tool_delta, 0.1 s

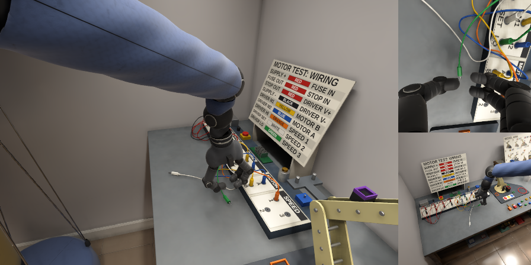R 96 469 511, 18 98 7, 93 -19 31, 19, tips 0 -21 158, 15 20 160, -15 20 160. Base. Camera 538, 0 47 88, 100 0 0

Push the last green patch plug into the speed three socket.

R499496512510498493499t500500500i500500500m500500500 B500500500
